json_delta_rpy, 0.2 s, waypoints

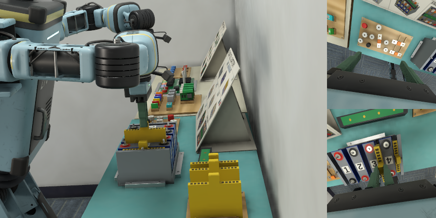R 369 -73 162, 0 0 -100, -11 -99 0, 13. L 375 333 205, 0 1 -100, 0 -100 -1, 110. Base. Camera 440 -1474 572, -1 97 -26, 100 -1 -9

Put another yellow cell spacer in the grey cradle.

{"right": {"position": {"x": 0.1, "y": -0.1, "z": -27.0}, "rotation": {"roll": 0.4, "pitch": 0.3, "yaw": 0.0}, "grip": 0.08}, "left": {"position": {"x": 0.1, "y": 0.3, "z": -0.1}}}
